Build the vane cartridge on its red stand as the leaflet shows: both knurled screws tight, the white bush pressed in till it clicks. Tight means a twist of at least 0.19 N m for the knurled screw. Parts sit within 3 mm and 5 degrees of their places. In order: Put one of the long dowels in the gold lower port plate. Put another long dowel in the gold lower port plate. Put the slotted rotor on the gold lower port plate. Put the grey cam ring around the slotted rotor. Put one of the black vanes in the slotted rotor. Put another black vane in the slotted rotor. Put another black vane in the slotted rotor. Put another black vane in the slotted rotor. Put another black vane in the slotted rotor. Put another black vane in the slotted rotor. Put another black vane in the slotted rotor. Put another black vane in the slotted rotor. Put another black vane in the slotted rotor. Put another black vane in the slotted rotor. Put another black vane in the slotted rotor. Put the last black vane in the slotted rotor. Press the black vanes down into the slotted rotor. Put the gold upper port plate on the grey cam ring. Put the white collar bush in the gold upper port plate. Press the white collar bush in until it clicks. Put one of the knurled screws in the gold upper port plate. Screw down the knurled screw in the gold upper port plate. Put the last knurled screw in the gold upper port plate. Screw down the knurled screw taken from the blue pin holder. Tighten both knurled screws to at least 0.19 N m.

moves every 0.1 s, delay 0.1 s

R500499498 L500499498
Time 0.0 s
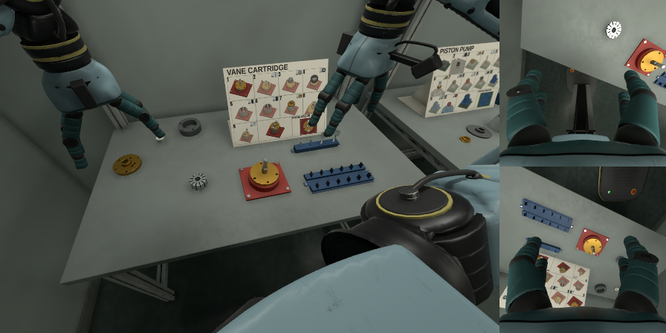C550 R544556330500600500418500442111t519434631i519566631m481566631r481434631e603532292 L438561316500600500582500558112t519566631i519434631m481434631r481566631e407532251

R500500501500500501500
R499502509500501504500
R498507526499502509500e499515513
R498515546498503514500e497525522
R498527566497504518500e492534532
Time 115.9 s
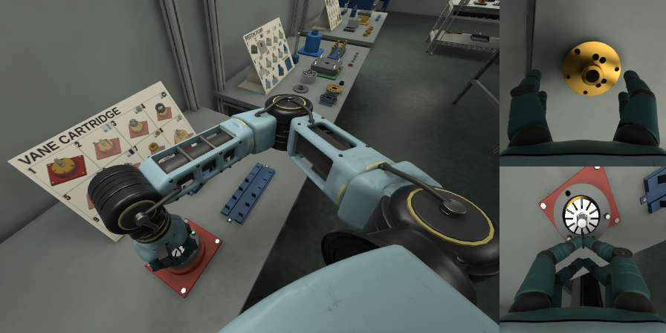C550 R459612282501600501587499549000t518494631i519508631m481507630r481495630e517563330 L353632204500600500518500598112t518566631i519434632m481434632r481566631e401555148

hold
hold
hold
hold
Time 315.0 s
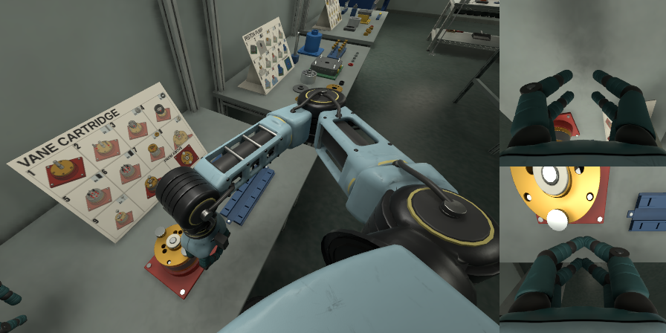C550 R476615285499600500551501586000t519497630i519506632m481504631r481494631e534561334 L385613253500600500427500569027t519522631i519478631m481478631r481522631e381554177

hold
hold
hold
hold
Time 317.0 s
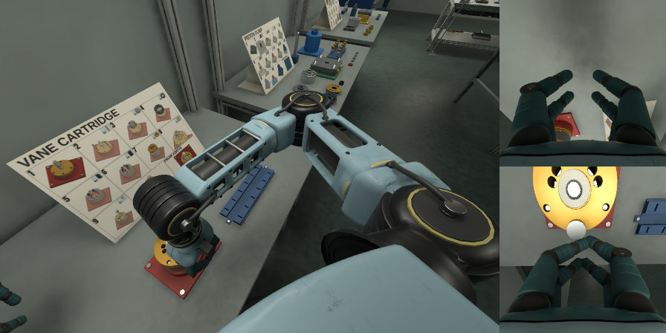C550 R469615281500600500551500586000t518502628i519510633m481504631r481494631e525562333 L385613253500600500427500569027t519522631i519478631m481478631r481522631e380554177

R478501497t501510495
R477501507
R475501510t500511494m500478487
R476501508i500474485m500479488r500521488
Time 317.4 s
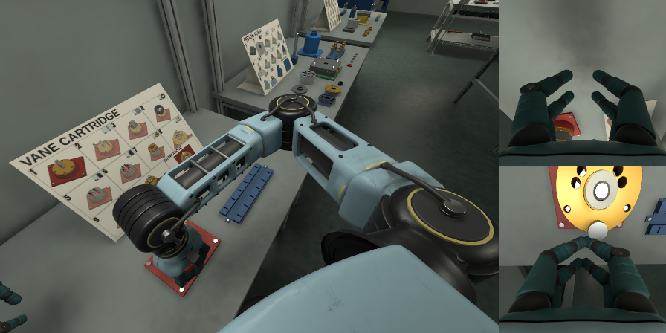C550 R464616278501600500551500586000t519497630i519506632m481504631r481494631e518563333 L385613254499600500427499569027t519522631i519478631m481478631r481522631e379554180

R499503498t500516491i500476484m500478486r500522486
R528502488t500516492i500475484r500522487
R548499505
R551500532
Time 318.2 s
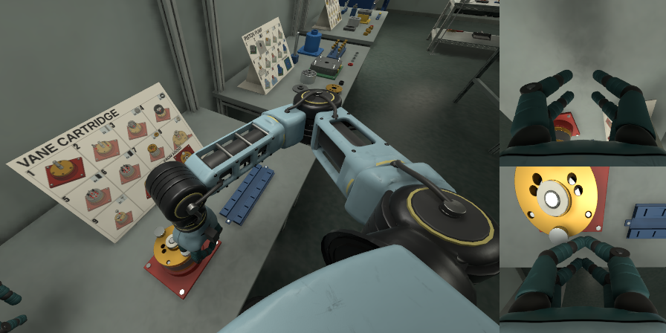C550 R469616289500600500551501586000t519498630i519507633m481504631r481494631e531562333 L385613253500600500427500569027t519522631i519478631m481478631r481522631e380554177

R501499490e495498499
R514499490e502497500
R516500487t499511494i500473484m500479487r500521488
R512501482i500473485m500480488r500520489
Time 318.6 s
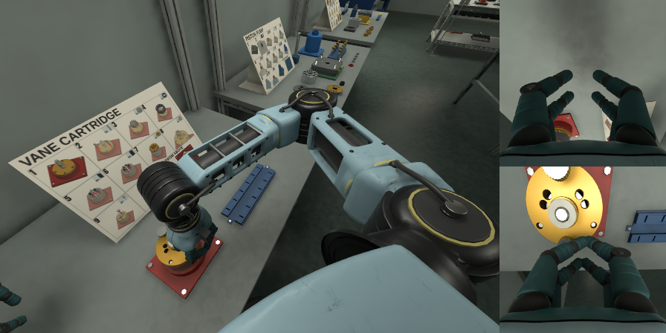C550 R469616287500600500551500586000t520500629i519509633m481504631r481494631e530561333 L386613253500600500427500569027t519522631i519478631m481478631r481522631e382554177

R501501476
R491501473i500472483m500479487r500521487
R483501476i500471484r500521488
R478502484t501507496i500471484m500479488
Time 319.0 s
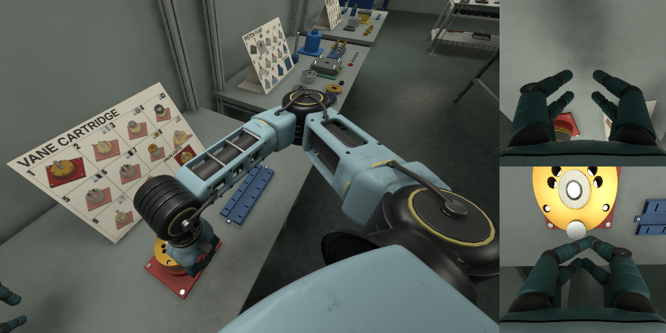C550 R469616281500600500551500586000t518502628i519510633m481504631r481494631e525561333 L385613253500600500427500569027t519522631i519478631m481478631r481522631e380554177

R479501497t501509495i500470483m500478487
R477501507t501510494m500478486r500522486
R475500509t500510494r500522487
R475500507t500512494
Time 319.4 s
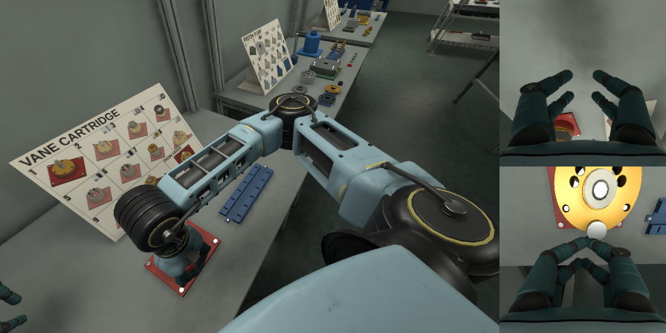C550 R464616278501600499551500586000t519498629i519507633m481504631r481494631e518562333 L385613254499600500427499569027t519522631i519478631m481478631r481522631e379554179

R495502499
R526504489t500515492
R548500506
R554499531
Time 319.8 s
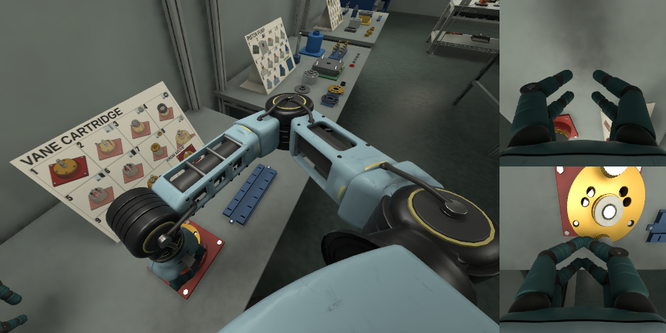C550 R464616276500600500551500586000t519496630i519505632m481504631r481494631e520562329 L386614254501600500427501569027t519522631i519478631m481478631r481522631e384554177

R539500540
R519500527t500514493
hold
hold
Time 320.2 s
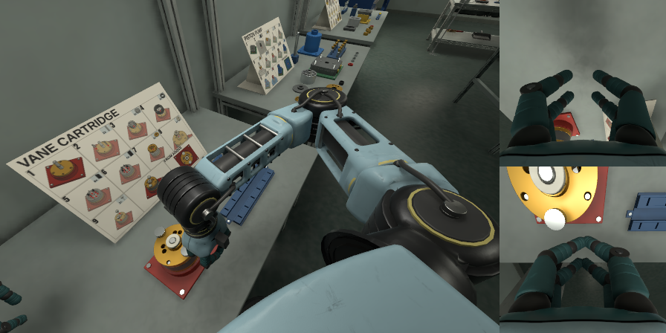C550 R476616286499600500551501586000t519498629i519507633m481504631r481494631e534561334 L385613253500600500427500569027t519522631i519478631m481478631r481522631e381554177

hold
hold
hold
hold
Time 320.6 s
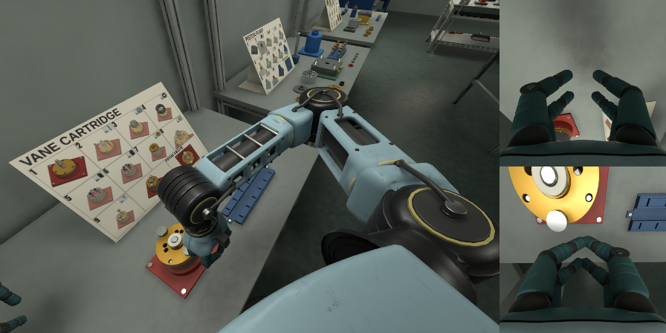C550 R476616286500600500551500586000t519498629i519507633m481504631r481494631e535561335 L386613254500600500427500569027t519522631i519478631m481478631r481522631e382554177

hold
hold
hold
hold
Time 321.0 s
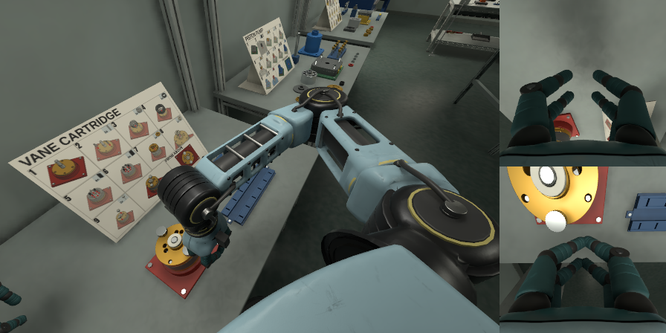C550 R476616286500600500551500586000t519498629i519507633m481504631r481494631e535561335 L386613254500600500427500569027t519522631i519478631m481478631r481522631e382554177

hold
hold
R500500499
hold
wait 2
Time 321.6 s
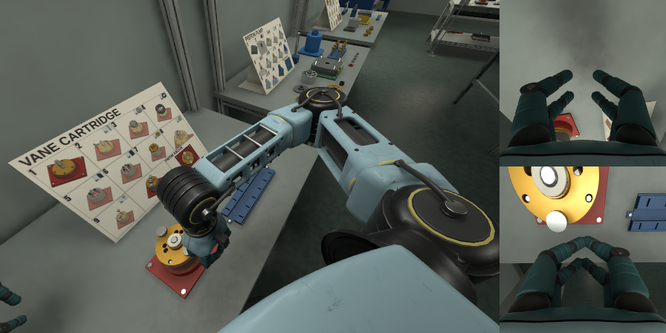C550 R476616286500600500551500586000t519498629i519507633m481504631r481494631e535561334 L386613254500600500427500569027t519522631i519478631m481478631r481522631e382554177

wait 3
R483500509
R468500516
R468500511
R483500500
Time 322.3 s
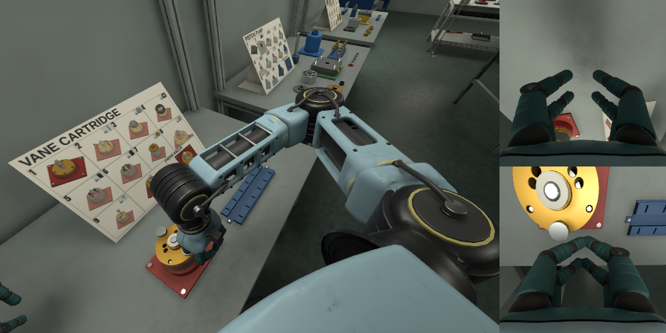C550 R471616288500600500551500586000t519498629i519507633m481504631r481494631e532561334 L385613254500600500427500569027t519522631i519478631m481478631r481522631e381554177

R501499492
R513499490
R515500486
R511501482
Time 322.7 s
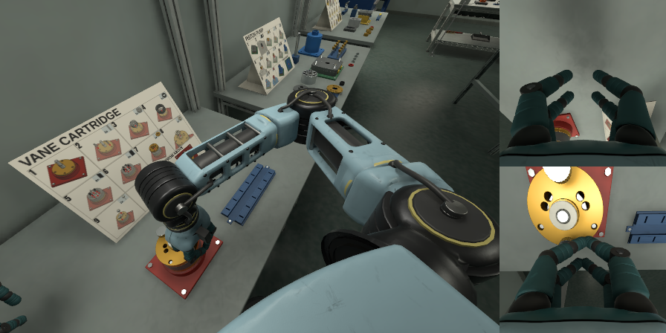C550 R468616288500600500551500586000t519499629i519508633m481504631r481494631e530561333 L386614253500600500427500569027t519522631i519478631m481478631r481522631e382554177

R501501476
R491501473
R484501477t500509495
R479501484i500469482
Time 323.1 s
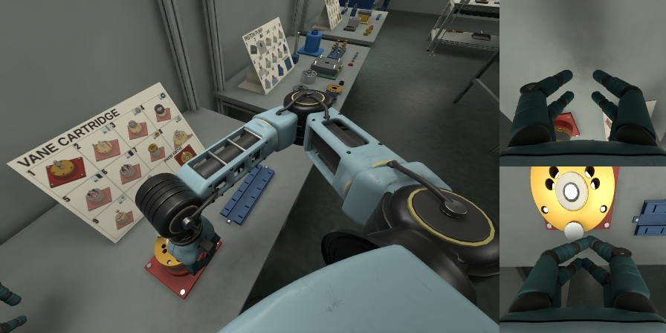C550 R470616283500600501551500586000t518503627i519511633m481504631r481494631e526562332 L385613253500600500427500569027t519522631i519478631m481478631r481522631e381554177

R478501497
R477500507
R475500510
R478500508i500473483
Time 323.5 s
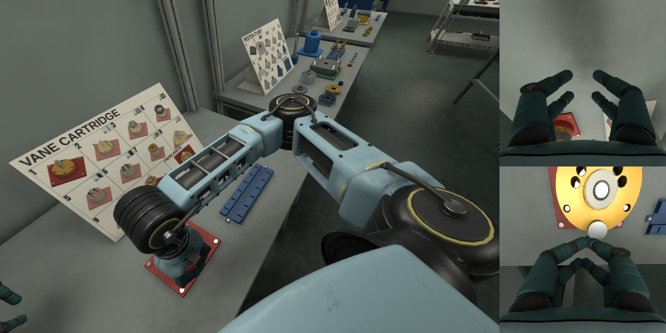C550 R465616278501600500551500586000t519500629i519509633m481504631r481494631e518563332 L385613254500600500427500569027t519522631i519478631m481478631r481522631e380554179

R502503496i500475484
R530502486
R548499504
R553499531
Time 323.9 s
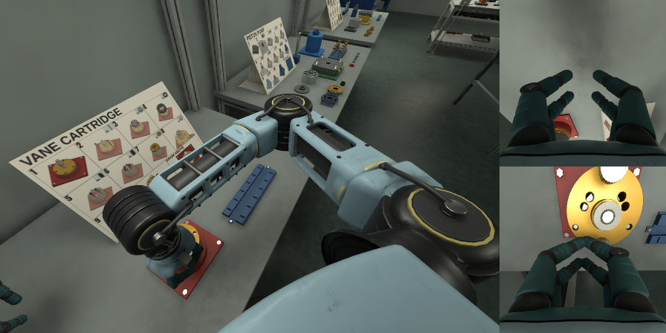C550 R463616277500600500551500586000t519497629i519506632m481504631r481494631e519562329 L386614254501600500427501569027t519522631i519478631m481478631r481522631e383554177

R537499539
R518499526
hold
hold
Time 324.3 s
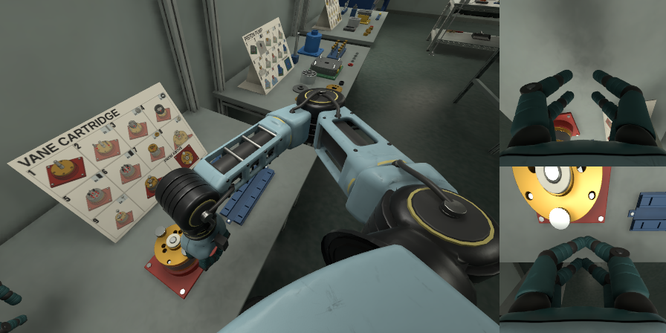C550 R476615285499600500551501586000t519498629i519507633m481504631r481494631e534561334 L385613254500600500427500569027t519522631i519478631m481478631r481522631e381554177

hold
hold
hold
R502500501
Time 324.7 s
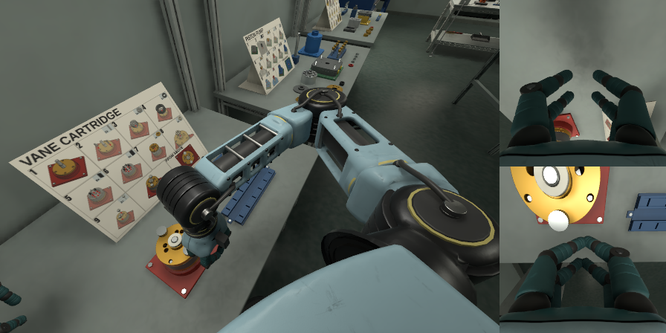C550 R476615286500600500551500586000t519498629i519507633m481504631r481494631e535561335 L386613254500600500427500569027t519522631i519478631m481478631r481522631e382554177

hold
hold
hold
hold
hold
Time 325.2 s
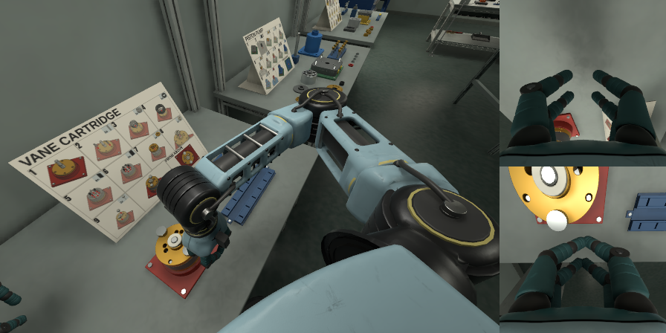C550 R476615286500600500551500586000t519498629i519507633m481504631r481494631e535561334 L386613254500600500427500569027t519522631i519478631m481478631r481522631e382554177

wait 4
R482501509
R466501516
R467501511
R483500499
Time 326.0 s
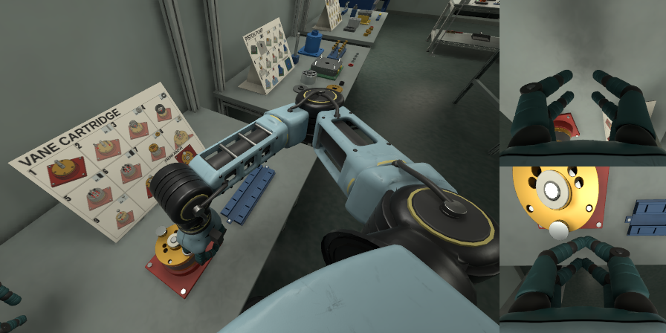C550 R471616288500600500551500586000t519498629i519507633m481504631r481494631e532561334 L385613254500600500427500569027t519522631i519478631m481478631r481522631e381554177

R502500492
R513500490
R515500487
R511500482
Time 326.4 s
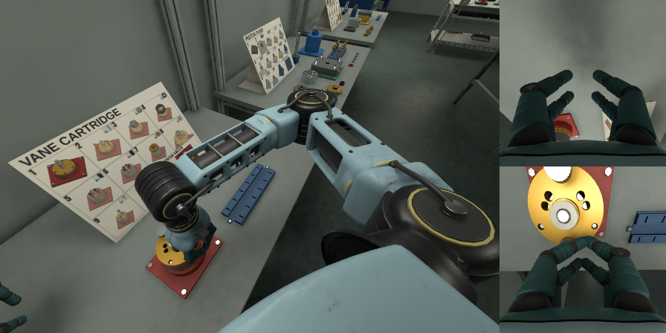C550 R468616288500600500551500586000t519500629i519508633m481504631r481494631e530561333 L386614253500600500427500569027t519522631i519478631m481478631r481522631e382554177

R501501476
R491501474
R484501477
R478501484i500469482
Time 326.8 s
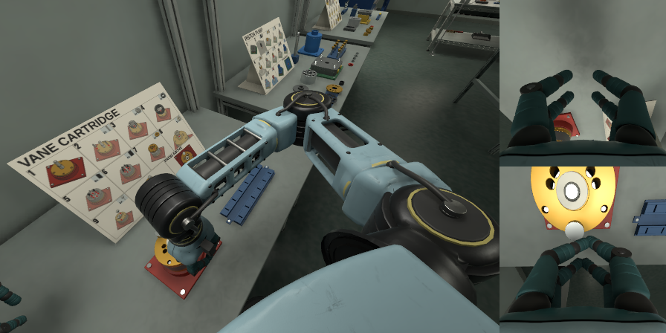C550 R470616281500600501551499586000t518503627i519511633m481504631r481494631e525562332 L385613253500600500427500569027t519522631i519478631m481478631r481522631e381554177

R478501497
R477500507
R475501510
R479500508
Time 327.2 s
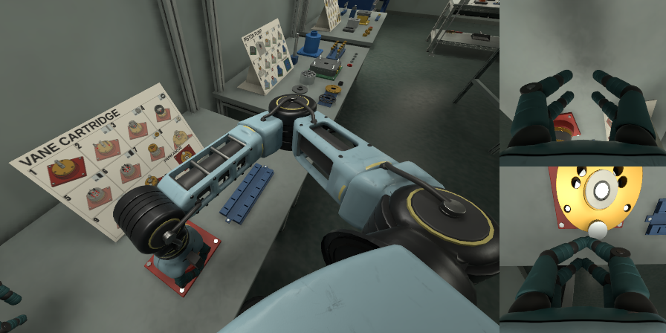C550 R464616278501600500551500586000t519498629i519507633m481504631r481494631e518563332 L385613254500600500427499569027t519522631i519478631m481478631r481522631e380554179

R504503496i500475484e497497499
R531501486
R548498503
R550499532
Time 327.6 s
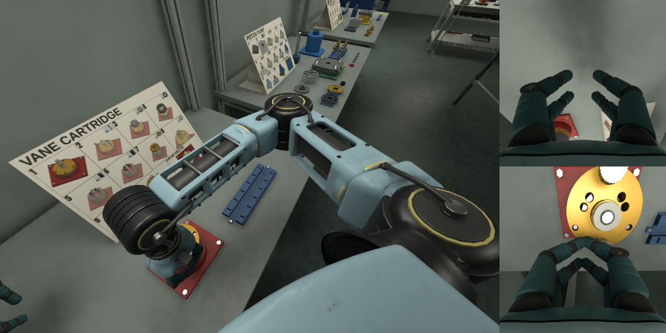C550 R464616276500600500551500586000t519497630i519506632m481504631r481494631e520561329 L386614254501600500427501569027t519522631i519478631m481478631r481522631e383554177

R518500548
R484502542
R472502520
R482501501
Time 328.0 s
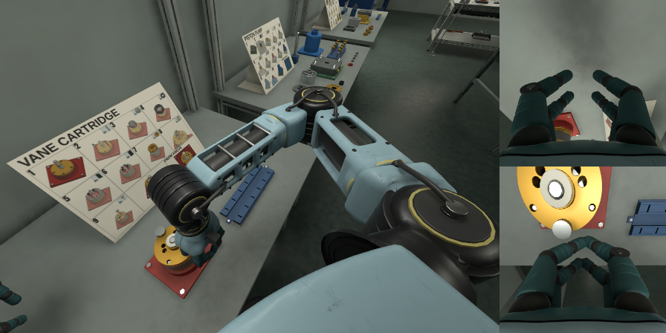C550 R471616287499600500551501586000t519499629i519508633m481504631r481494631e531560334 L385613254500600500427500569027t519522631i519478631m481478631r481522631e380554177

R501499491
R513499491
R516500489i500472483
R513501487
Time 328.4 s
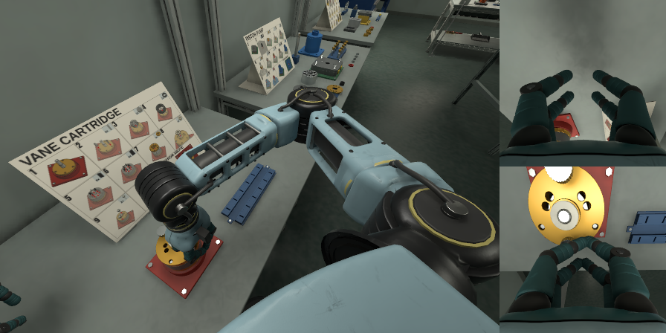C550 R469616288500600500551500586000t519500628i519509633m481504631r481494631e530560334 L386613253500600500427500569027t519522631i519478631m481478631r481522631e382554177

R513501489
R513500494
R512496499
R509491503
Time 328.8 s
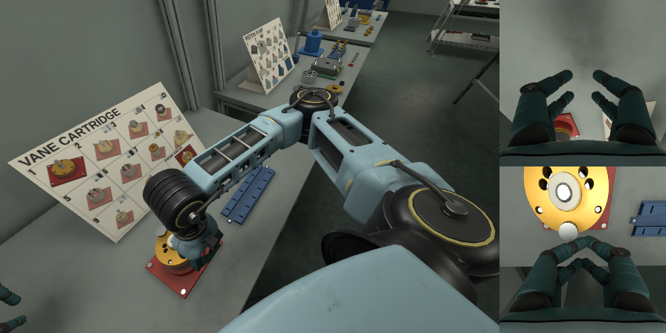C550 R472616285500600500551500586000t519500629i519509633m481504631r481494631e531561334 L386613253500600500427500569027t519522631i519478631m481478631r481522631e382554177

R506487504
R503486504
R502489502
hold
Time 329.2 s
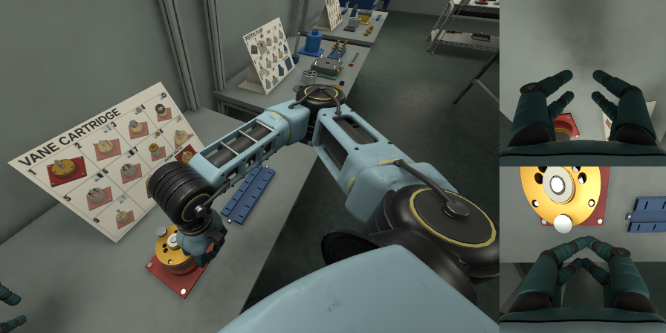C550 R474612286500600500551500586000t519500629i519509633m481504631r481494631e533559334 L386613253500600500427500569027t519522631i519478631m481478631r481522631e382554177

hold
hold
hold
R500498500500495500500t500508495i500475485m500481488r500519489 L506494503501501500500
R499496500500489500500t500497499i500489492m500495495r500506495 L512488508502503499500
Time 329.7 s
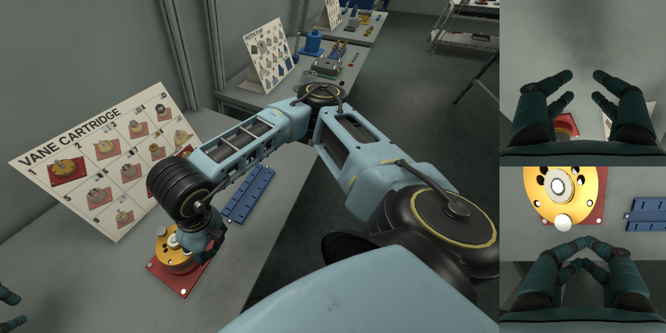C550 R475611286500600500551500586000t519500629i519509633m481504631r481494631e533558334 L386613254500600500427500569027t519522631i519478631m481478631r481522631e382554177

R497495500500481500500t500483502i500507497m500512500r500490500 L522487516504507496500
R494495500500475500500t500480503i500514499m500518501r500485501 L532490524506511493500
R491498500500469500500i500514500 L543494532507516491500
R489501500500466500500 L550496537509519489500
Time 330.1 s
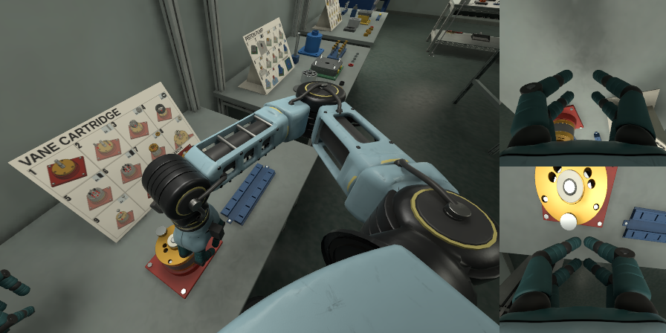C550 R473610286500600500535500594009t519486630i519512630m481512630r481488630e532558334 L391610258504600504432500573027t519522631i519478631m481478631r481522631e381553180

R490503499500468501500t500497500 L555497542509521487500
R491504499500472501500r500498500 L558497544509521485500e494501543
R494503499500478501500 L559498545508522485500e497504548
R496502500500484500500 L559499545508522484500e500506551
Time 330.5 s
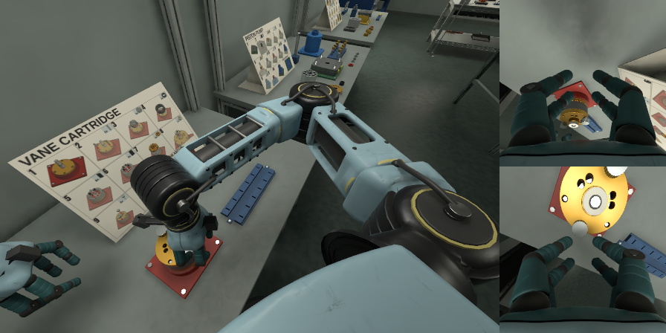C550 R470610286500600500498500600027t519478631i519522631m481522631r481479631e529558334 L409609272519598510451501587027t519522631i519478631m481478631r481522631e379554192

R498501499 L557501543507521484500
L554503541506519485500
L547505535504515488500
L539507529503511491500
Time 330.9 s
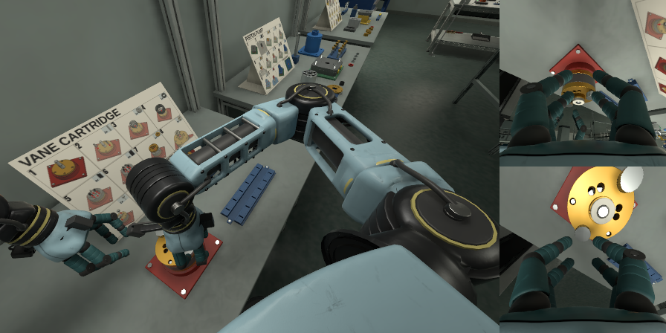C550 R468611286500600500484500599027t519478631i519522631m481522631r481478631e527558333 L428609286538592509474501596028t519522631i519478631m481478631r481522631e379557210

L527510520
L517511512502503498500
L509509505
hold
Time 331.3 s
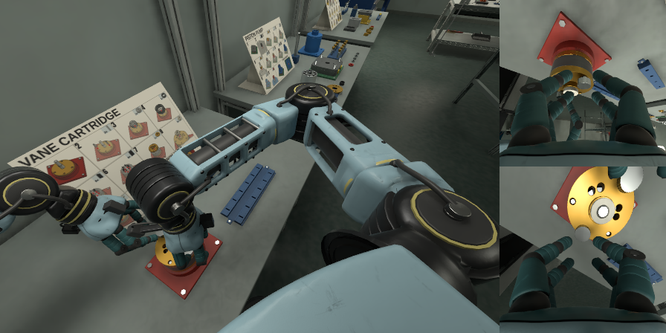C550 R468611285500600500484500599027t519478631i519522631m481522631r481478631e527558333 L439612294546588507483501599028t519522631i519478631m481478631r481522631e382560220

hold
hold
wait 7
R499503499 L501503500
R497506499499499500500 L500506500
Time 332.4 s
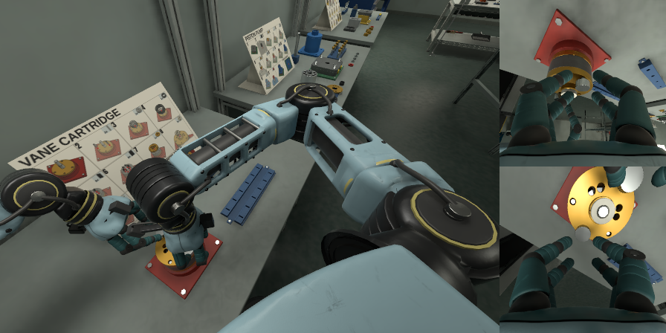C550 R468611286500600500484500599027t519478631i519522631m481522631r481478631e527558333 L440613295546588508484500599028t519522631i519478631m481478631r481522631e383561221

R497510499 L500510499
R498511499 L500511499
R500511499 L501511499
R501508499 L501508499
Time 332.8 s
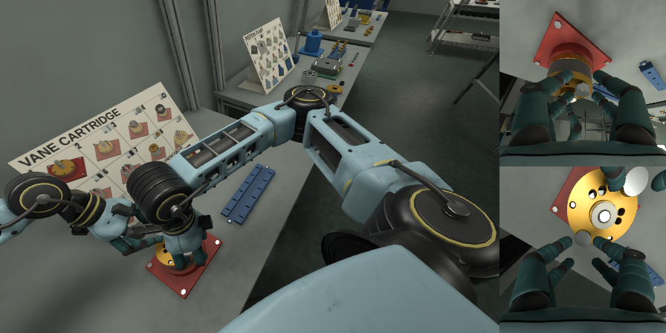C550 R467614285500600499483501599027t519478631i519522631m481522631r481478631e527560333 L440616295546588507484500599028t519522631i519478631m481478631r481522631e383562221

R501505499 L501505499
hold
hold
hold
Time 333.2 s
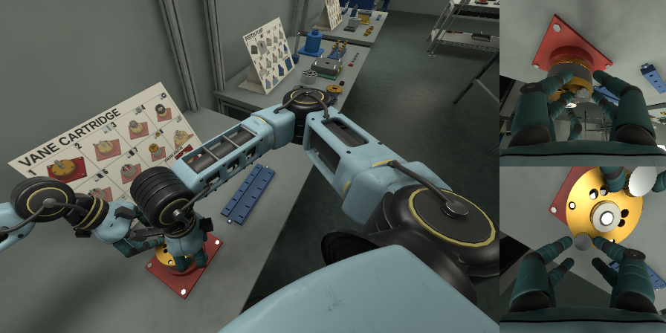C550 R467616285500600499483501599027t519478631i519522631m481522631r481478631e527561333 L440619295546588508484500599028t519522631i519478631m481478631r481522631e383563221

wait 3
R501500500501500501500t500505500i500495500m500494500r500506500 Lt500494500i500505500m500506500r500495500
L500499499
Rt500505500 Lt500494500m500506500r500495500
R501499500t500501500i500501500m500494500r500506500 Lt500494499i500505500m500501499r500499499
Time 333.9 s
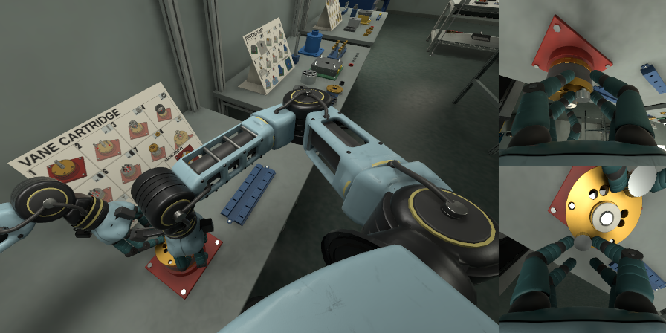C550 R467616285499600500483500599022t519481631i519519631m481518631r481483631e527561333 L440619294546588508484500599019t519517631i519482631m481481632r481519631e383563221

Rm500494500r500506500 Lt500494499i500505500r500500499
Rm500494500 Lt500494500
R501500500500501500500m500494500r500506500 Li500505500r500499500
Ri500499500m500494500r500506500 Lt500496500i500505500r500499500
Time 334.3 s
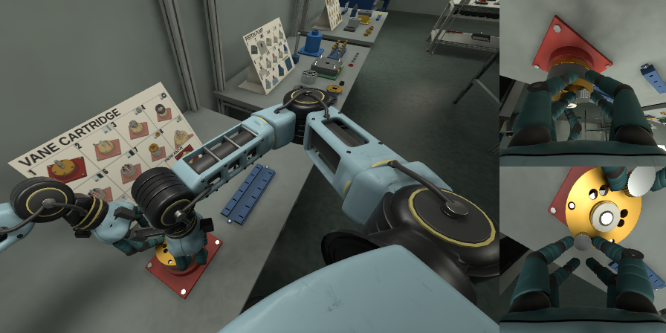C550 R467616286499600500483500599023t519481632i519520631m481512631r481488631e527561333 L439619294546588508484500599008t519510631i519487631m481481631r481520631e383563221

Rm500494500r500506500 Lt500495500i500505500r500500501
R501499499500500500500t500502499m500498499r500501499 Li500505500m500501500r500500499
Rt500512496i500485495m500486493r500514493 Lt500497500i500505500m500501500r500500499
Rt500521491i500471486m500474483r500526483 Lt500499500i500503500r500498500
Rt500527486i500463478m500467474r500534474 Lt500493497i500509496m500511497r500488497
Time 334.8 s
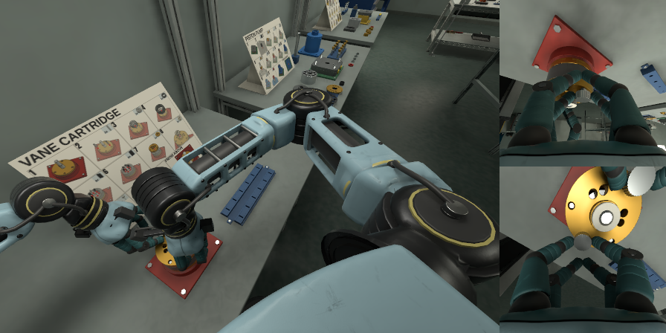C550 R467616285499600500484500599020t519482631i519519631m481506631r481493631e527561333 L439619295546588508484500599000t519506631i519492631m481481631r481520631e383563221

Rm500468475 Lt500485491i500522487m500524490r500476490
R501499500i500464478m500468475 Lt500477485i500533476m500535480r500465480
Rm500468476 Lt500477484i500534474m500537477r500463477
Lr500464478
Lm500536478r500464478
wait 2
R501499499500507500500 L501499501500506499500
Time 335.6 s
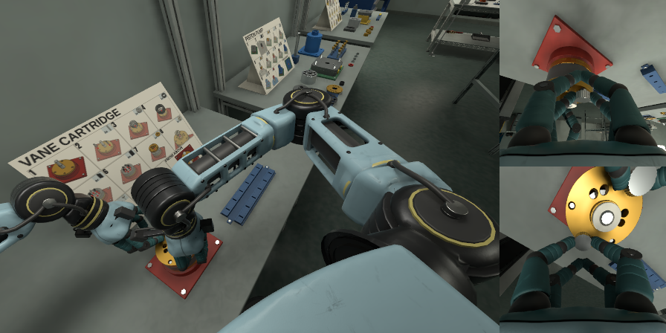C550 R467616285500600500484500599017t519484630i519517631m481505630r481495630e527561333 L440619295546588508484500599000t519503630i519494631m481483631r481517630e383563221

R501499498500514500500 L501499502500513499500
R501499497500519500500 L501499503500519500500
R501499497500521500500 L501499504500521500500
R501499497500521500500 L501499504500521500500
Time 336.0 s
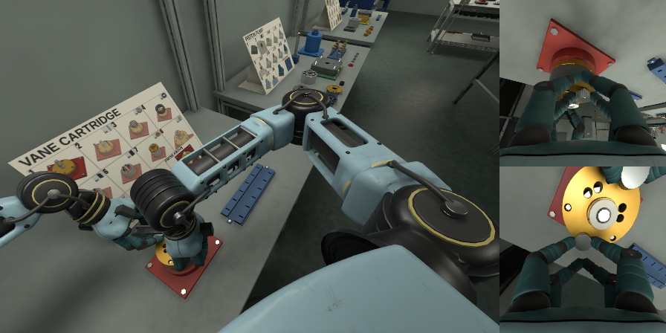C550 R467616285500600500498500600017t519484630i519517630m481505630r481495630e527561333 L440619295547588501498500600000t519503630i519494631m481484631r481517630e384564224

R501499497500521501500 L501499503500520500500
R500499497500521501500 L502499503501520500500
R500499497500521500500 L502499503501521500500
R500499497500522500500 L502499503500521500500
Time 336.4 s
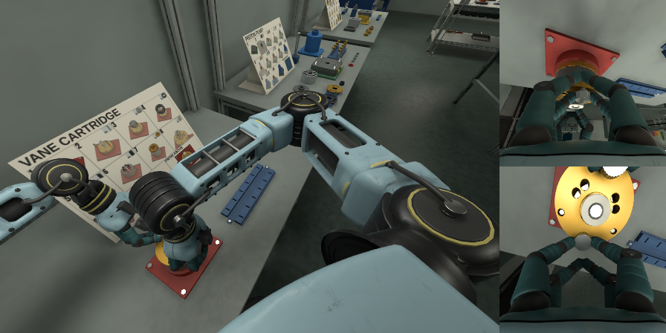C550 R467616283500600500522500598017t519484630i519517631m481505630r481495630e526562332 L440619296546588489522500597000t519503630i519494631m481484631r481517630e387564230

R500499497500522500500 L502499503500521500500
R500499497501522500500 L503499503500520501500
R500499497501521500500 L503499503501521500500
R499499497501521500500 L503499503501521500500
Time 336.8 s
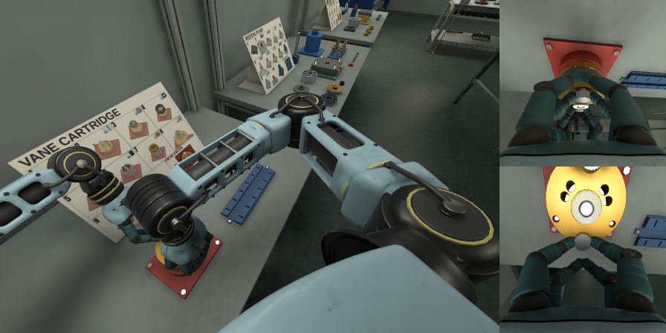C550 R467616282500600500545500589017t519484630i519517630m481505630r481495630e525563332 L440619297542588478545500589000t519503630i519494631m481484631r481517630e391564236

R499499497500521501500 L503499503500521500500
R499499497500522501500 L504499502500520501500
R499499497500522501500 L504499502500520501500
R499499497500522500500 L504499502500521500500
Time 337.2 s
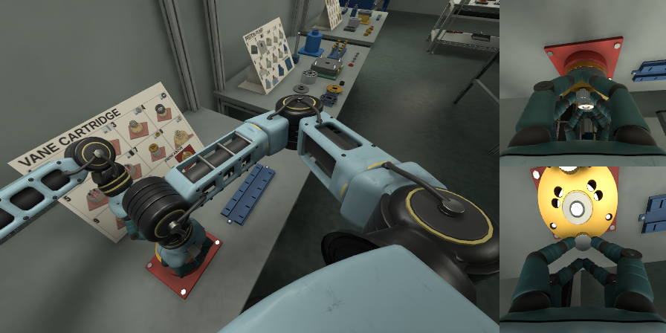C550 R466616281500600500565500576017t519484630i519517630m481505630r481495630e523563331 L441619298536588469565500576000t519503630i519494631m481484631r481517630e396564242

R499499498500521500500 L504499502500521500500
R499499498500521500500 L505499502500521500500
R498499498500521500500 L505499501501521500500
R498499498500522500500 L505499501501521500500
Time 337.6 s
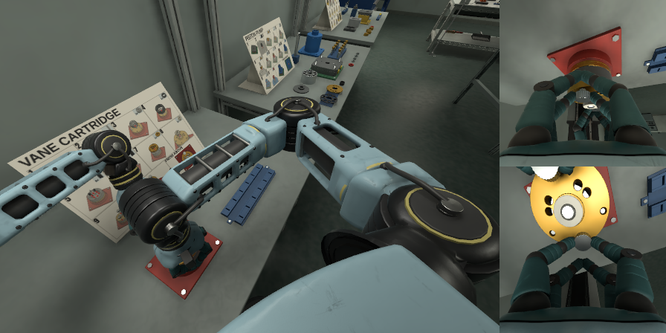C550 R465616281500600500582500558017t519484630i519517630m481505630r481495630e523564331 L442619299527588461582500557000t519503630i519494631m481484631r481517630e401563248

R498499498501522500500 L505499501501521500500
R498499498501522500500 L505499501500520500500
R498499498501520500500e496498499 L505499500500519500500
R499499499500514500500 L504499500500514500500
